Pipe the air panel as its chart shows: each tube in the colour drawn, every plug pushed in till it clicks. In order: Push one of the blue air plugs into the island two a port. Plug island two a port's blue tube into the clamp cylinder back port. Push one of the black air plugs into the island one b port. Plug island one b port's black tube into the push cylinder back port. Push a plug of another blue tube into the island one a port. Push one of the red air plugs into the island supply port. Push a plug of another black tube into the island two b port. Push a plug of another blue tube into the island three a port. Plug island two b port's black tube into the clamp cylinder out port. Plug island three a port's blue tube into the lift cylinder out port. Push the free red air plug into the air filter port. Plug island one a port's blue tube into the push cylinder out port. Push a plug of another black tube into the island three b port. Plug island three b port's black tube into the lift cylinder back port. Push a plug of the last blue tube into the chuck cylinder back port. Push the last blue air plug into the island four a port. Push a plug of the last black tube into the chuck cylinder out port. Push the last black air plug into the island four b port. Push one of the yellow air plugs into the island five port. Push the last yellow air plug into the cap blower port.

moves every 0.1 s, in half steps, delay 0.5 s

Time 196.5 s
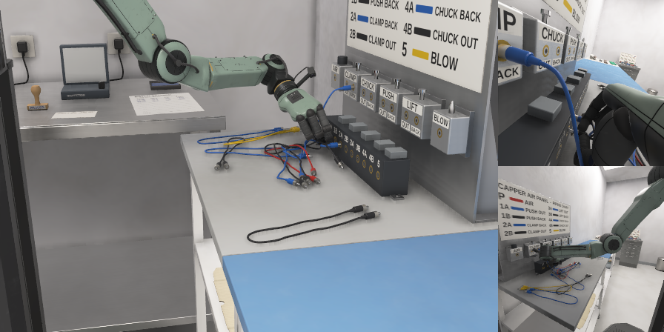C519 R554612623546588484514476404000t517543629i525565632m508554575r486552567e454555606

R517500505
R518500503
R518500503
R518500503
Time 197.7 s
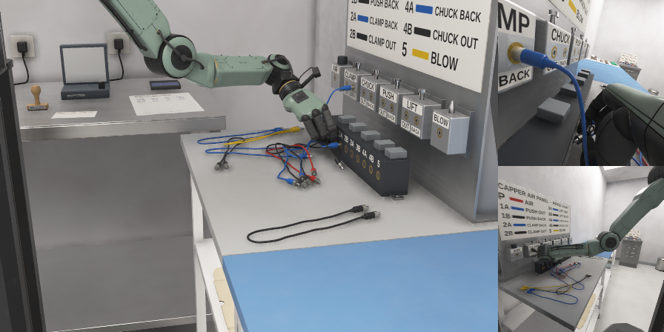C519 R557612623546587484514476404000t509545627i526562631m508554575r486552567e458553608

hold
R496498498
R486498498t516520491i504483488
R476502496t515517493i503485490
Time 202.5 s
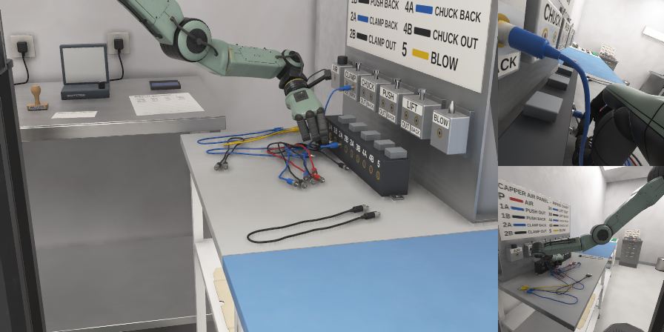C519 R552614622530593479498478402000t519542630i525566633m508554576r486552568e466544613

R507494499i501490494
Rt505511495i502489493
Rt505512495m500500499
Rt506513494i503488492
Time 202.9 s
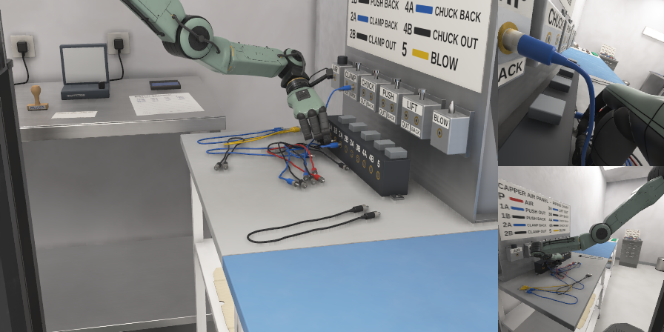C519 R553613622530593479498478402000t519542630i525566633m508554576r486552568e468543614

Rt506514494i502487492
hold
hold
hold
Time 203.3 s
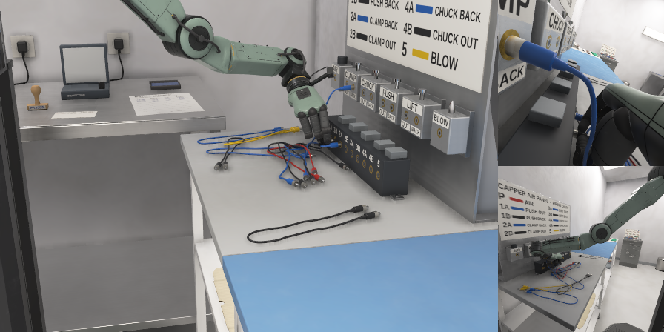C519 R553613622530593479498478402000t518542630i524566633m508554576r486552568e468543614

Rt505514492i497486491m500500501
R505496506t506521488i499480487r500500501
R506496508t507526483i500476482
R509496508r500500499
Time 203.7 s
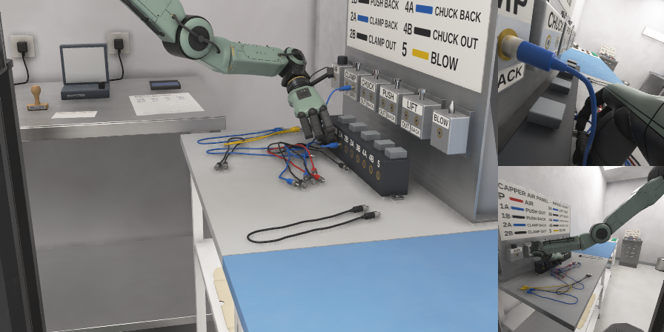C519 R553612622530593479498478402000t518543630i530565633m508554576r486552568e468543613

R511496504i504475481r500500499
R514496504m500500499
R517496505
R519496505
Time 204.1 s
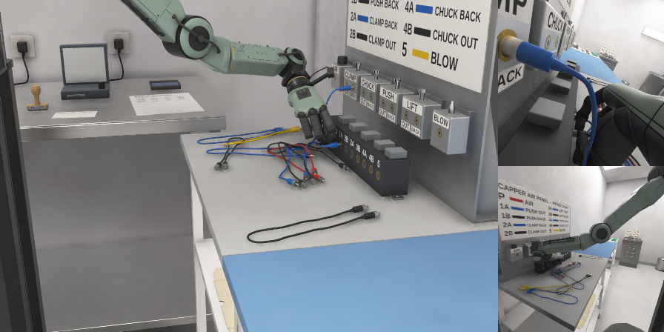C519 R553612622530593479497478402000t518544630i529565633m508554576r486552568e468543614

R522496505
hold
hold
R519496505
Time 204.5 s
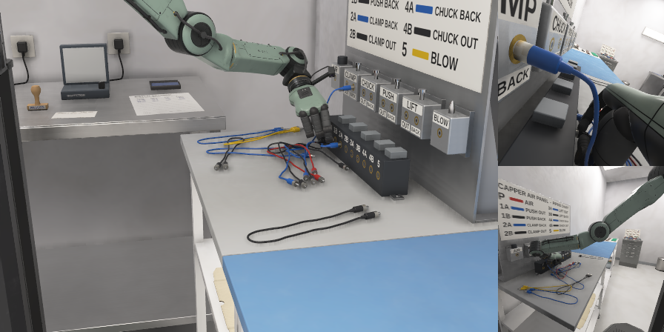C519 R554612623530593478498478402000t516544630i525566633m508554576r486552568e469541615

R521496506
R522496505
R523498507
R525496506
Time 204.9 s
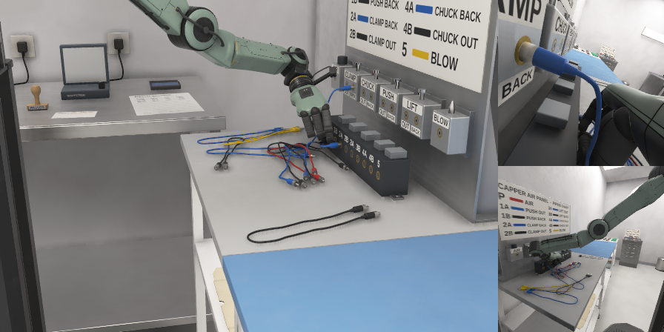C519 R555612623530593478497478402000t515545629i525566633m508554576r486552568e471538616

R525496506
hold
R506506501500500500500
hold
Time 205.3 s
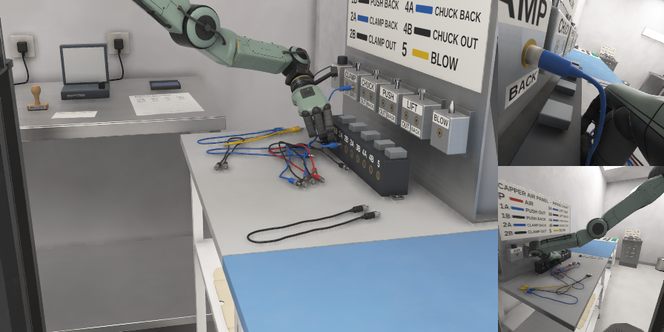C519 R556612623529593478497478402000t514545629i525566633m508554576r486552568e472537617

hold
hold
hold
hold
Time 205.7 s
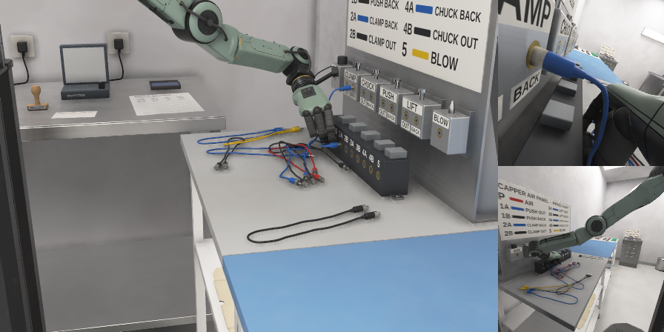C519 R556612623529593478497478402000t513545629i525566633m508554576r486552568e474535618

hold
hold
hold
R503504500
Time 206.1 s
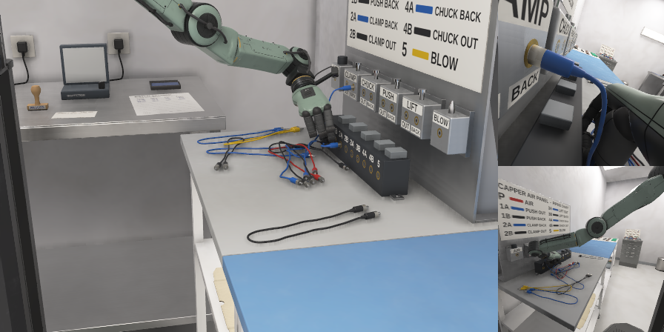C519 R556612623530593478497478403000t514545629i525566633m508554576r486552568e473536617

R500504500t511524486
R498504501t510517490i504482487m500499503r500499502
Rt507504496i501497494m500498508r500499506
Rt508494500i499508498m500499508r500496509
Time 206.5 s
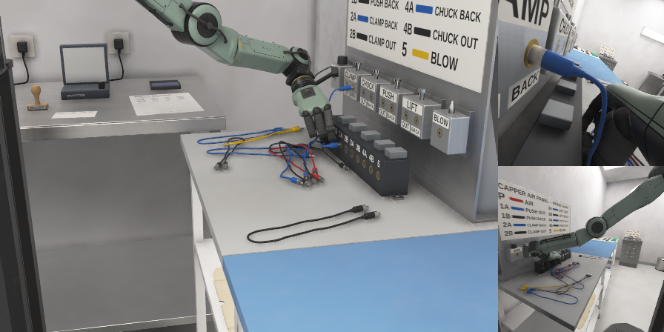C519 R556612623530593478497478403000t514545629i525566633m508554576r486552568e473536617

R500502500t505493500i499510498m499500507r500497509
Rt505492501i498510500m499500507r500499506
Rt503494500i499505500r500501503
Rt503496501i500500501m500500503
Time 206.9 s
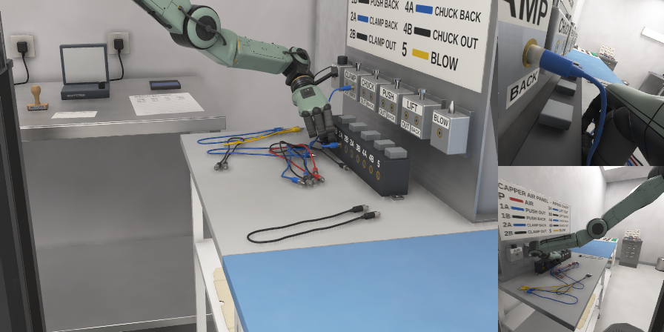C519 R556612623530593478497478402000t515544629i525566633m508554576r486551568e472537616

Rm500500501r500500501
hold
Rt502499501
hold
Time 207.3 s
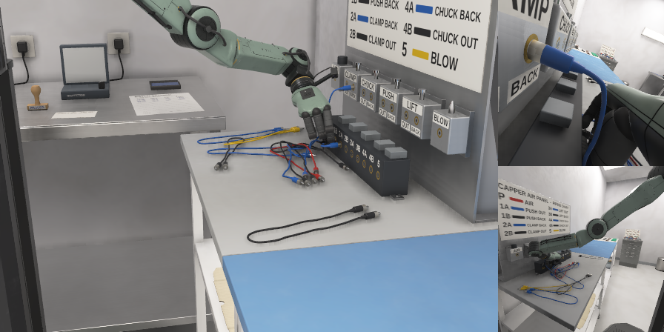C519 R556613623529593478497478403007t521538628i524576630m508552586r487548578e472538616

Rt502500500
Rt501500500
hold
Rt501500500
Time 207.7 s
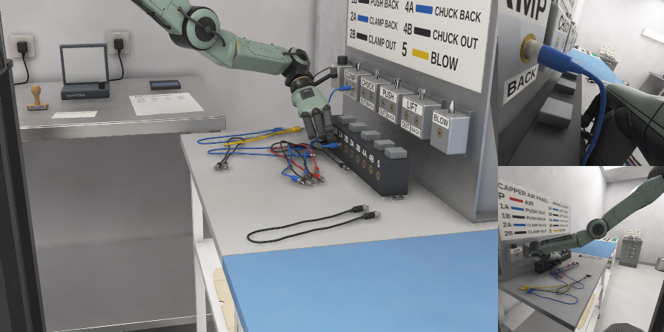C519 R556613623530593478497478402009t523535629i524576631m508552589r487548580e471538616

hold
Rt501501500
hold
hold
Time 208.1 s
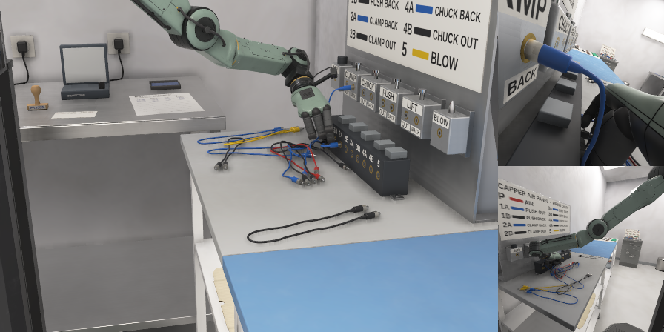C519 R556613623530593478498478402009t523536629i524576631m508552589r487548580e471538616

hold
hold
hold
hold
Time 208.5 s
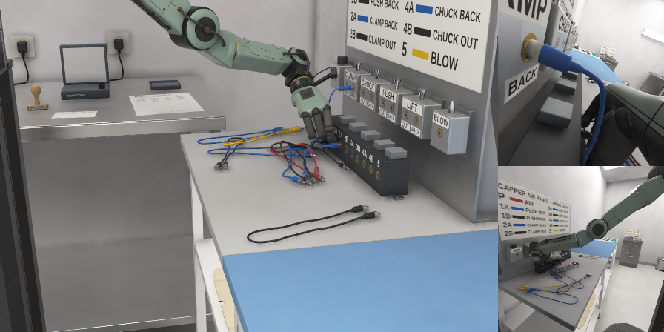C519 R556613623530593478498478402008t523536629i524576631m508552589r487548580e471538616

Rt501500500
hold
hold
hold
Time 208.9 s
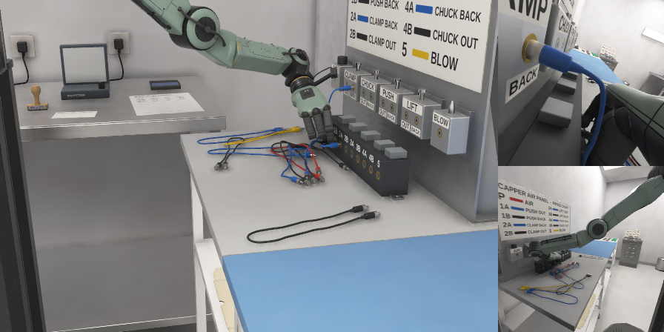C519 R556613623530593478498478402008t523537629i524576631m508552589r487548580e471538616

hold
hold
hold
hold
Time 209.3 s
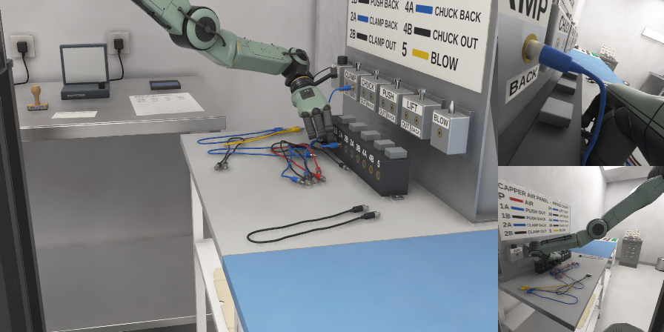C519 R556613623530593478498478403008t522537629i524576631m508552589r487548580e471538616

Rt500501499
hold
hold
Rt501500500
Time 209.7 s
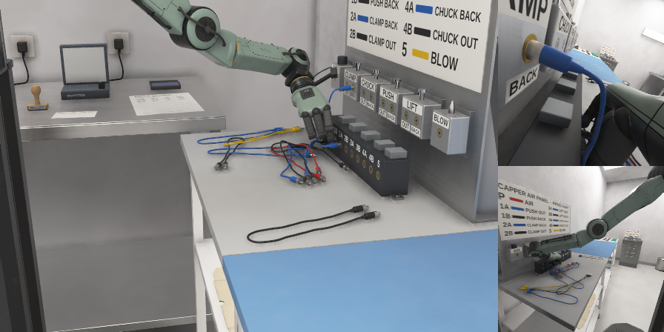C519 R556613623530593478498478403008t522537629i524576631m508552589r487548580e471538616

hold
hold
hold
hold
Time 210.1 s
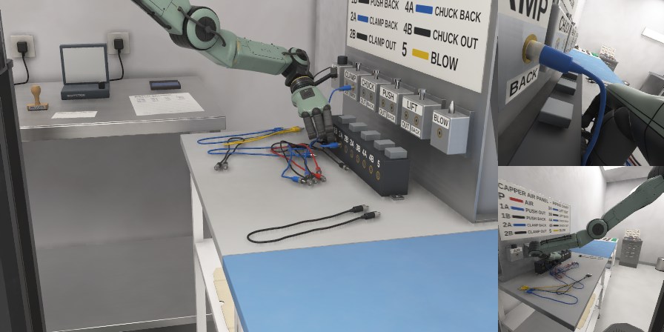C519 R556613623530593478498478403007t522538628i524576631m508552589r487548580e471538616

R496484498t501498501i500501500
R487468497501498502500
R479466494504496502500t501497501
R474472490504494502500t500499500
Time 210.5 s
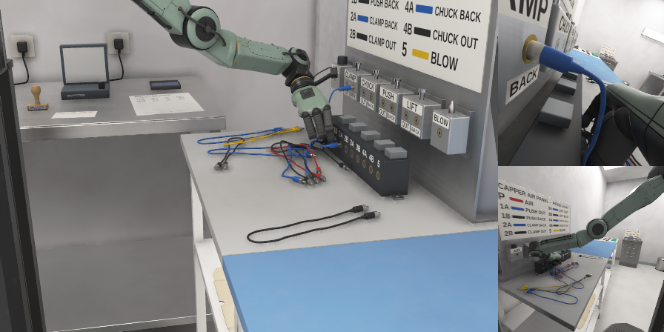C519 R556613623530593478497478402007t522538628i524576631m508552589r487548580e472538616

R471476490504494499500
R471478490504492499500
R467480485507490502500
R462480479508488504500
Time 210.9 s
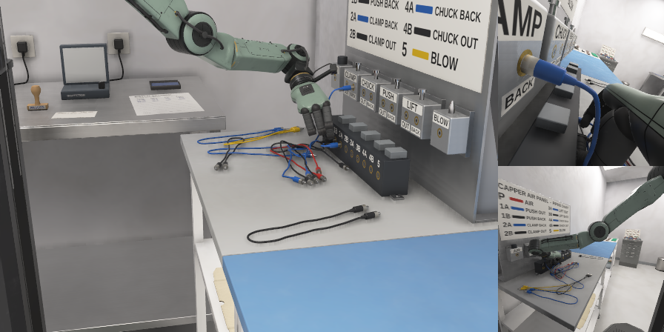C519 R555609623529593479498478402009t523536629i524577631m508552589r487548580e468542614

R461480475508488504500
R463484463511484504500
R465492446513480507500
R473498432512480508500
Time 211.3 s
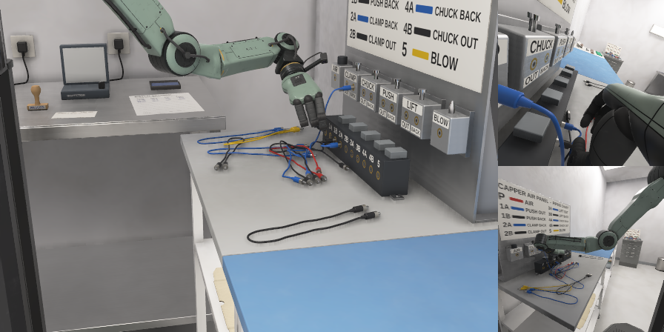C519 R549603621530594484503482402010t523535629i524577631m508552589r487548580e459553607

R491504422511484507500
R512514419507490505500
R531520424503496503500
R541522439
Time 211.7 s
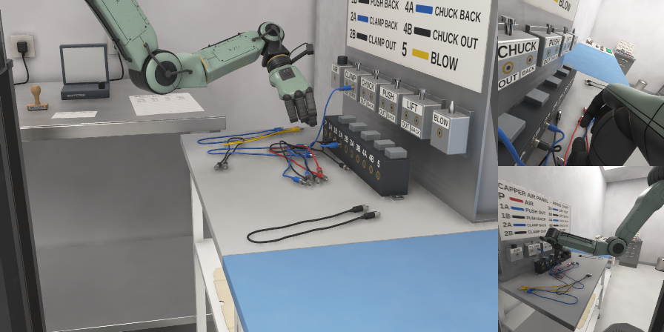C519 R541599616529596495514490401010t523535629i524577631m508552589r487548580e448562597

R544522462
R533516481499500498500
R515508493
hold
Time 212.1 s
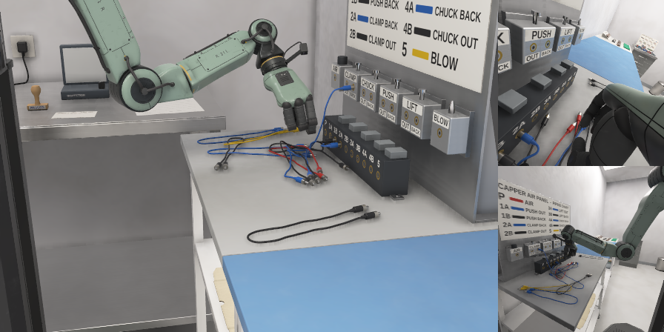C519 R538600599523597506527500404010t523535629i524577631m508552589r487548580e440568585

hold
R500498500
hold
hold
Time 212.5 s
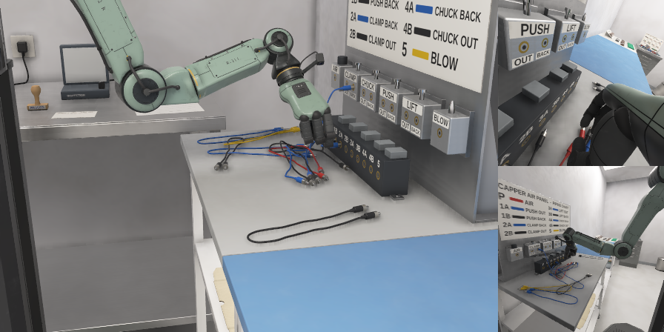C519 R547604590522597507527500404010t523535629i524577631m508552589r487548580e443567583

hold
hold
hold
hold
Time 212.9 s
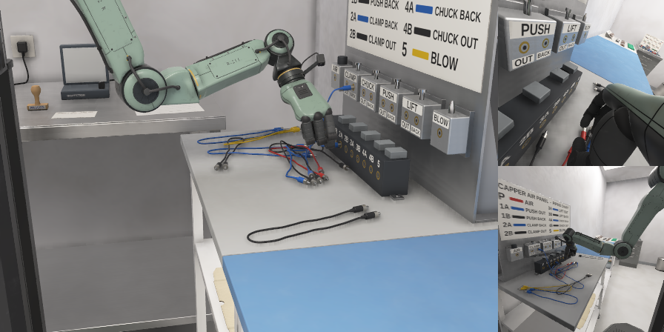C519 R547605590523597507527500404010t523535629i524577631m508552589r487548580e444567583

hold
hold
hold
hold
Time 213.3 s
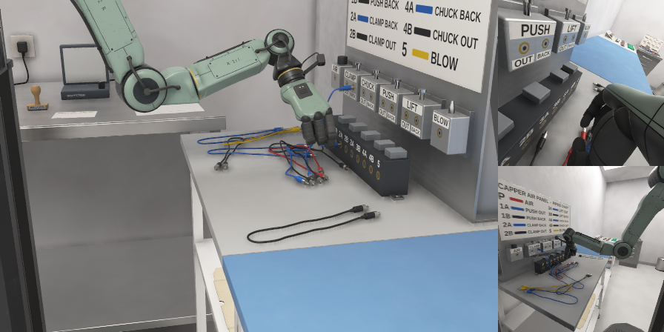C519 R547604590523597506527500404010t523535629i524577631m508552589r487548580e444567583

hold
hold
hold
hold
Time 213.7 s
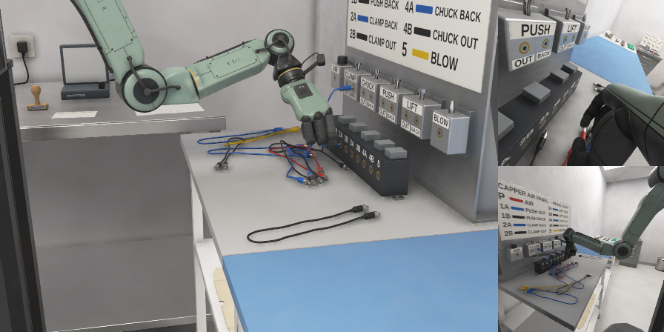C519 R547604590523597506527500404010t523535629i524577631m508552589r487548580e444567583

hold
hold
hold
hold
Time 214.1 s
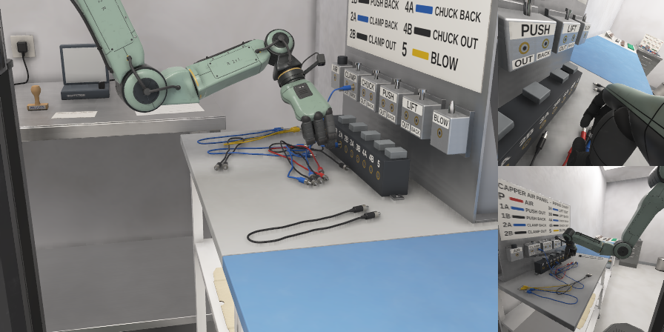C519 R547604590523597506527500404010t523535629i524577631m508552589r487548580e444567583

hold
hold
hold
hold
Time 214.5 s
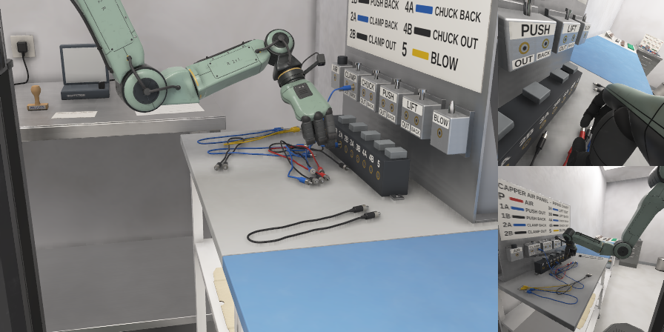C519 R547604590523597506527500404010t523535629i524577631m508552589r487548580e444567583

hold
hold
hold
hold
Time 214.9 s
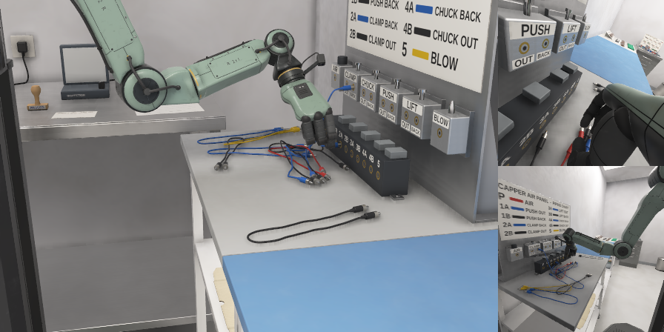C519 R547604590523597506527500404010t523535629i524577631m508552589r487548580e444567583

hold
hold
hold
hold
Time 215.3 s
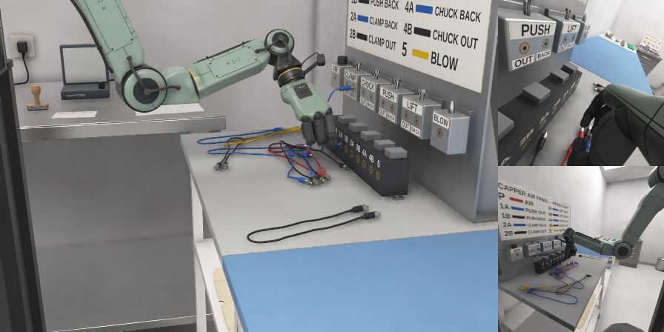C519 R547604590523597506527500404010t523535629i524577631m508552589r487548580e444567583

hold
hold
hold
hold
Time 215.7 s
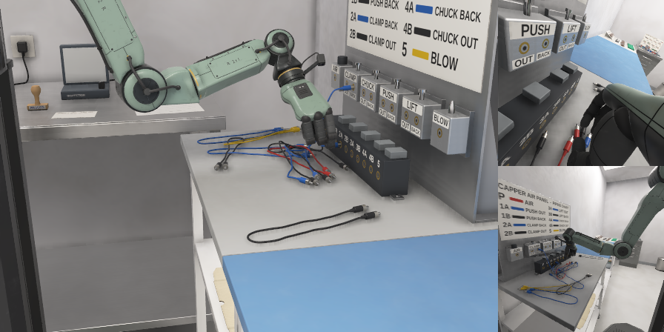C519 R547604590523597506527500404010t523535629i524577631m508552589r487548580e444567583

hold
hold
hold
hold
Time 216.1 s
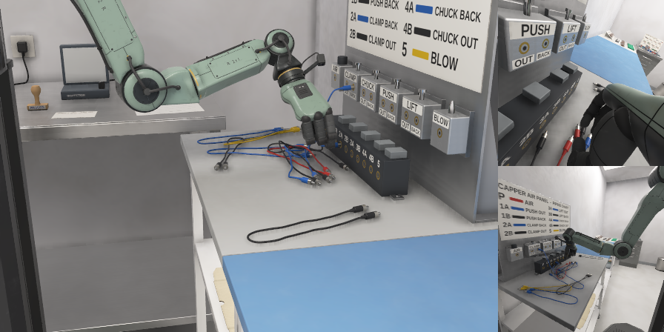C519 R547604590523597506527500404010t523535629i524577631m508552589r487548580e444567583

hold
hold
hold
hold
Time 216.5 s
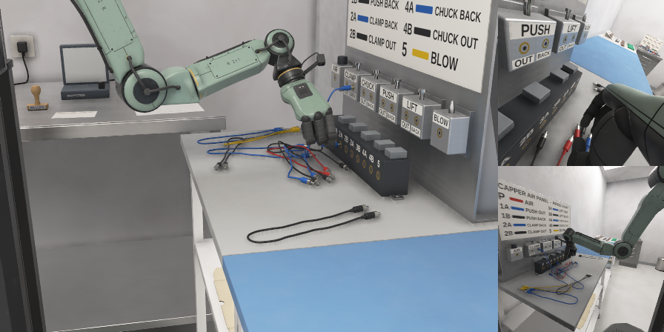C519 R547604590523597506527500404010t523535629i524577631m508552589r487548580e444567583

hold
hold
hold
hold
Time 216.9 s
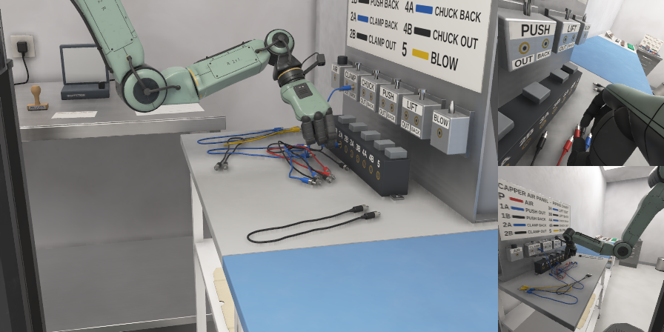C519 R547604590523597506527500404010t523535629i524577631m508552589r487548580e444567583

hold
hold
hold
hold
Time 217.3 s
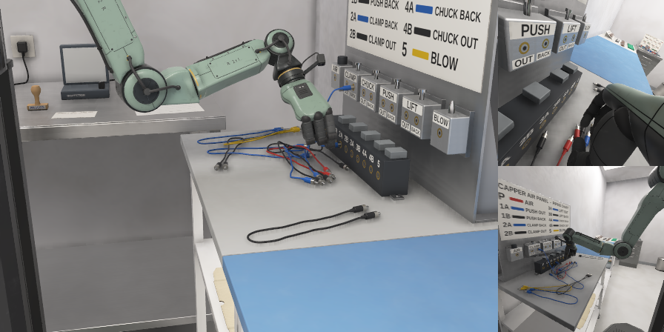C519 R547604590523597506527500404010t523535629i524577631m508552589r487548580e444567583

hold
hold
hold
hold
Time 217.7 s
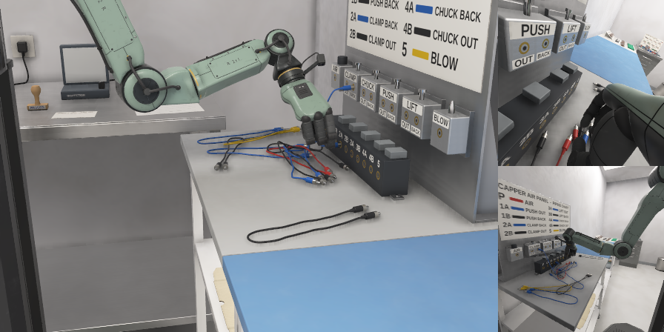C519 R547604590523597506527500404010t523535629i524577631m508552589r487548580e444567583

hold
hold
hold
hold
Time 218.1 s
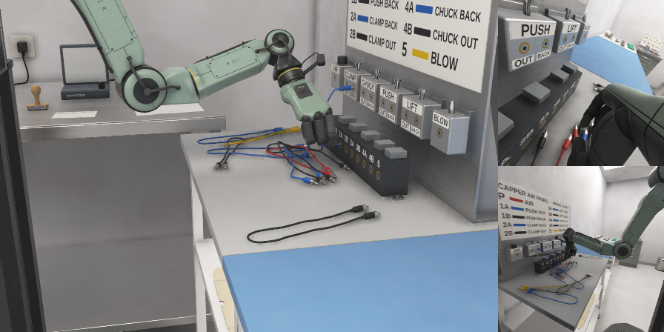C519 R547604590523597506527500404010t523535629i524577631m508552589r487548580e444567583

hold
hold
hold
hold
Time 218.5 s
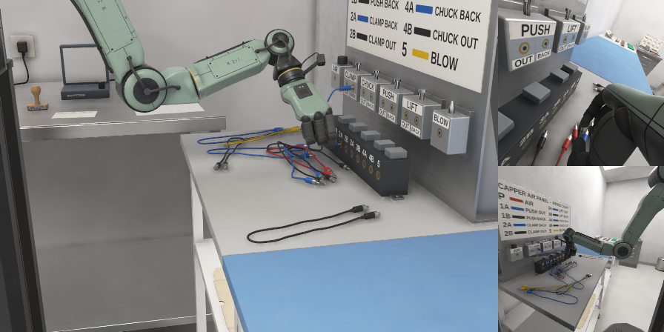C519 R547604590523597506527500404010t523535629i524577631m508552589r487548580e444567583

hold
hold
hold
hold
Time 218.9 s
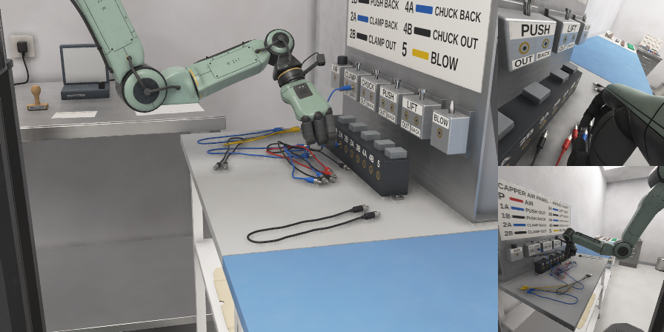C519 R547604590523597506527500404010t523535629i524577631m508552589r487548580e444567583

hold
hold
hold
hold
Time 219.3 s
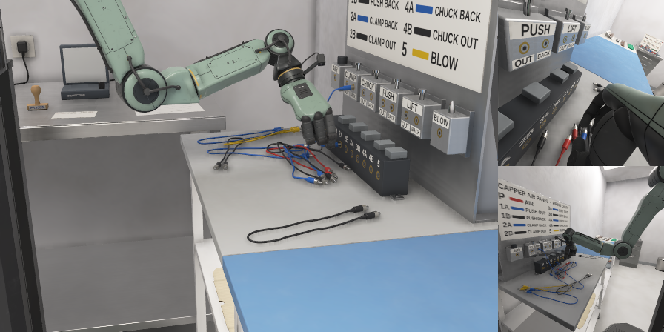C519 R547604590523597506527500404010t523535629i524577631m508552589r487548580e444567583

hold
hold
R507500502497504500500t499498500i499502500
R513500503496508498500t499495500i499506499
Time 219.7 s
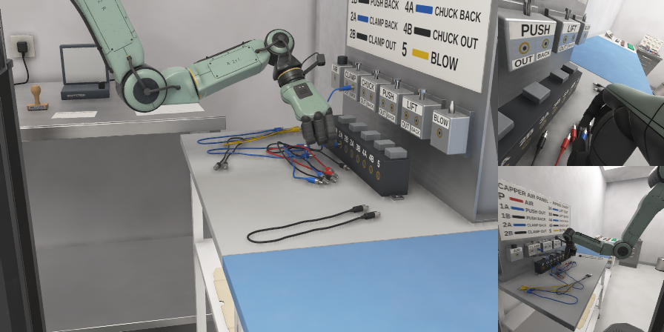C519 R547604590523597506527500404010t523535629i524577631m508552589r487548580e444567583

R517500505496512498500t500491501i499509499
R518502503496514498500t500489501i499510499
R519500505496514498500t498489505i498510505
R519502505496514498500t497489510i497510511
